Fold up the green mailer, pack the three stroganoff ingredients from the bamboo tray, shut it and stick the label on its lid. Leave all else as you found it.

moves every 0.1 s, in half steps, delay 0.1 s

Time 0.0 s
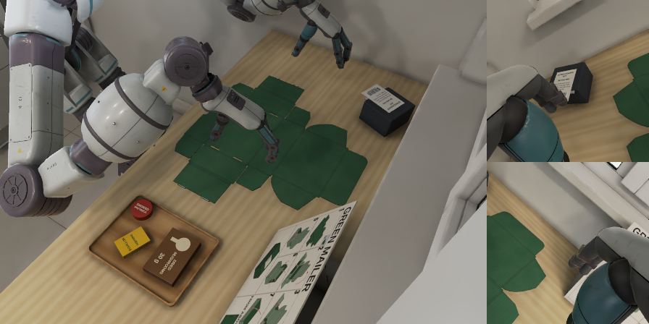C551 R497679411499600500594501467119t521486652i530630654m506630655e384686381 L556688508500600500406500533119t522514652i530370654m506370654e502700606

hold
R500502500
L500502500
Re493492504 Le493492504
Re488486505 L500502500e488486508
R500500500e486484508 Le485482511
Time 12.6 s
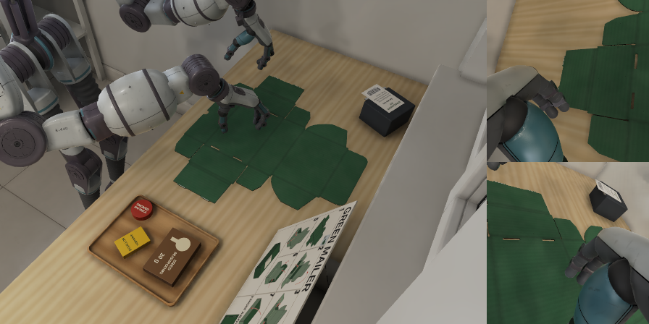C551 R497724467500600497596500528081t521508654i530609655m506609654e368679414 L501707528460591504410461482093t522498653i530385655m506385654e411691578

R498544501 L510532509497494508500t500489500i500511500m500511500
R497538499 L510532507499496507500t500488500i500510500m500511500
R497548497500500500500 L510532509499496507500t500489500i500511500m500511500
Ri501502500 L512532508499496507500t500490500i500511500m500511500
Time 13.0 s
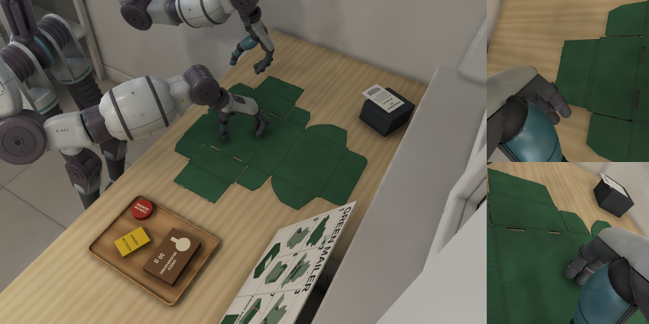C551 R498728467501600497596500528082t521506653i529607655m506609654e369679415 L502713529455589501413456479066t521485653i530399655m506399654e412691577

R494550496t501502500 L516530506499494507500t500491500i500511500m500511500
Rt502503500i502503500 L516524502501496506500t500491500i500511500m500511500
L514518502500498504500t500491500i500511500m500511500
Ri502504500 L512514501499498503500t500491500i500506500m500511500
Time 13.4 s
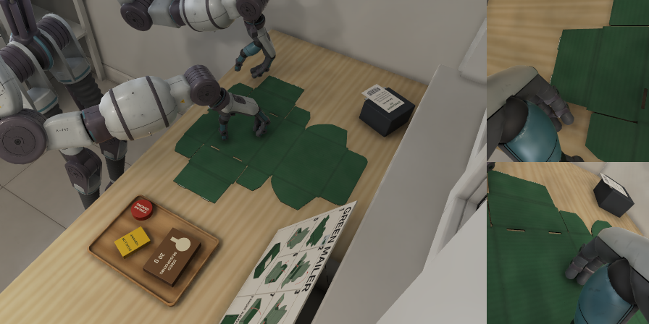C551 R498728467501600498596500528083t520505653i529607654m506609654e369679415 L503720531450586499416451477041t521474653i530413655m506413655e412691576

Rt503504501 L513514501t500490500i500506500m500505500
Ri503504500 L513514499499498503500t500499499i500504499
Rt503504501 L513514499499498503500t501490498i500511498m500504499
Ri503504501 L513514499499498503500t500499500i500502500m500502500
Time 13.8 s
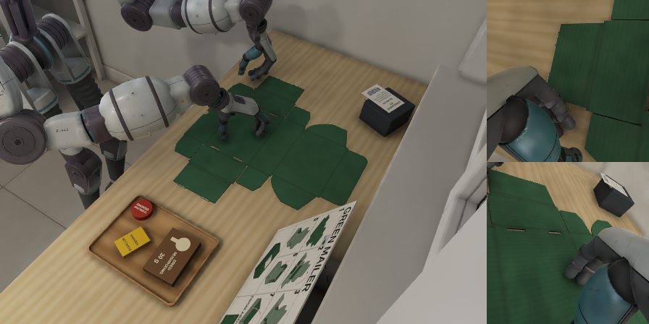C551 R498728467501600497596500528083t520506653i529608654m506610654e369679415 L504723532448585498418449476026t522466653i530420654m506420655e413691576

R495548498t503505501m499499501 L511514500499498503500t500498501
L508510499t500499500i501500500m500501500
Ri503505501m499499501 L507506497t501488496i500508497m500504498
Rt503505501 L507506497t500499500i500499500m500499500
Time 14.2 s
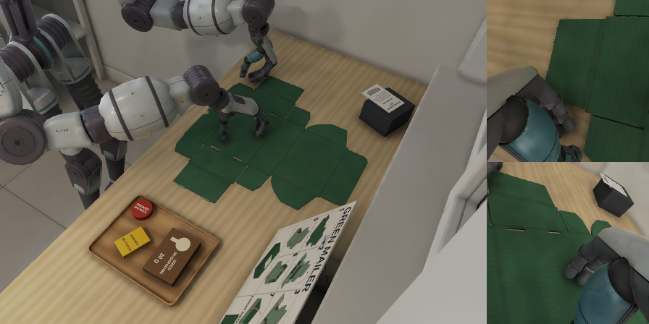C551 R498728467501600497596499528082t521506653i529608655m506609655e369679415 L504726532447584497419448475019t522462653i530424654m506423654e413691575

Rm500498500 L507506497
Rt504506502 L505506498t499506502
Ri503506500 L505506496
Rm500500499 L505508496i500497501
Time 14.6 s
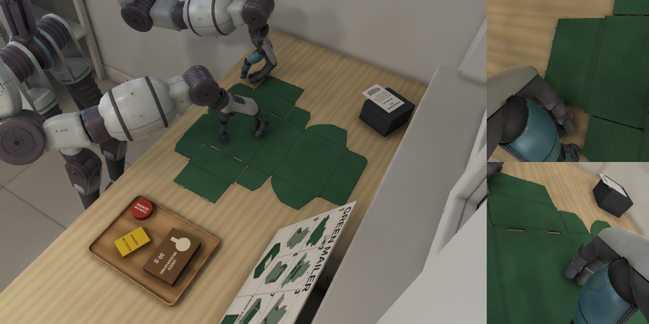C551 R498728467501600497596499528081t521507653i530608655m506608655e369679415 L504726532447585497418448475018t522462653i530424654m506422654e412691575

Rt502503501i501505500m500501500 Li500496501
Rt501506500i500500499m500499500 L505510496
Rt501512500i500495500m500497500 L505512496i500495501
Rt501520499i500490500m500494499 Li501494502
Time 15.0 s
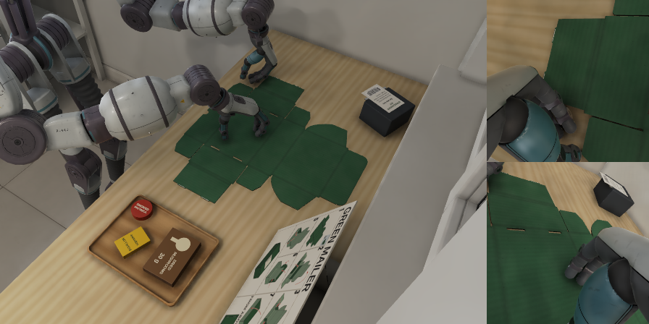C551 R498728467501600497596500528081t520507654i529608654m506607654e369679415 L505727532447585497418448475017t522462653i529425653m506423654e412691575

Rt502519499 L503512497i501493502
Rt502515499i501493500m500499500 Li501492502m500498501
Rt502511500i501494500m500502500 L505514496i501491502
Rt502508500i501496500m500503500 Li501490503m500497501
Rt502506501i501497501m500503501
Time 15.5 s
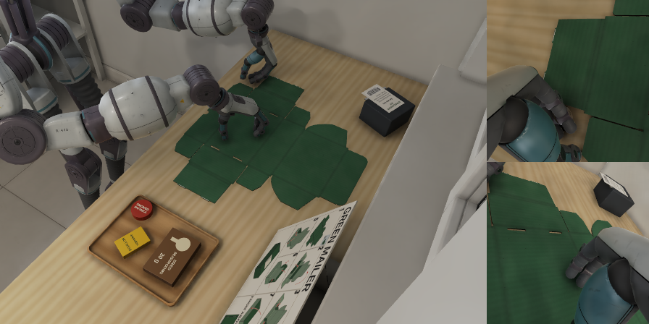C551 R498728467501600497596500528080t520506653i528608654m506605654e369679415 L505727532448585497418449475017t522462653i530426653m506424654e412691575

Rt502505501i501498501m500503501 Li500488504m500496502
Rt502504501
Ri501500500 L499512494i501486503
Rt502503500m500502500 L489508481m500496501
L478504466i501485503e495502502
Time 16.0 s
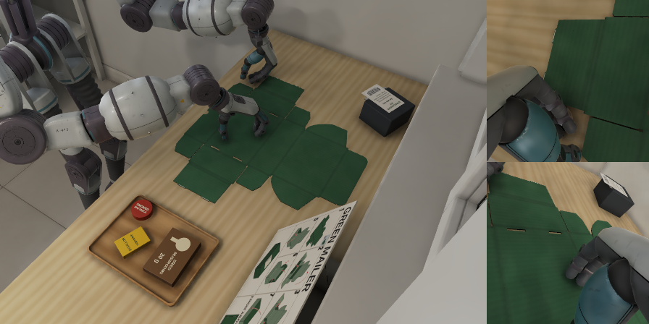C551 R498728468501600497596500528081t520506653i528607654m506606654e369679415 L504726531448585497418449475020t522462653i530423654m506420655e412691575

L478502466m500499500e499498513
Rt502503501 L487504480m500502499e504496518
L493504490e501498508
L499504492i502495500m500502499e501500502
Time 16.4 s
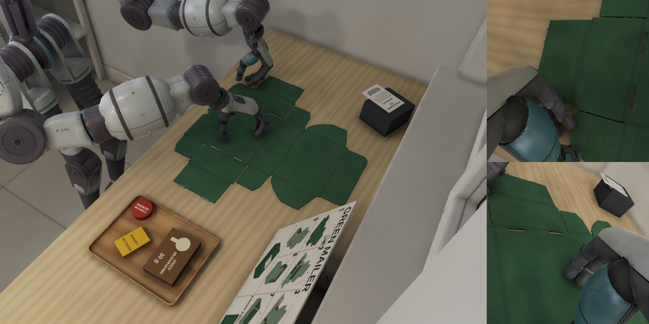C551 R498728468501600497596500528081t520505653i528607654m506607654e369679415 L501724527448585497418449475024t522462653i529415656m506420655e412691578

Ri502501501 L500500491i502498500
L503494492499500503500i502501500
L505486491i502504500
Ri501502500 L505478491i501508499
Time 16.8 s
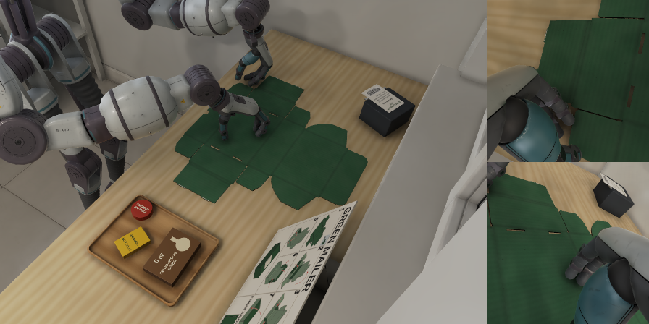C551 R498728467501600497596499528082t520505653i529606654m506608654e369679415 L501722526447585497418449474026t521462653i530410657m506421654e413691577

L501474487i501511498
L500472485i500508498
L496472482i499504499
L495472478e525488517
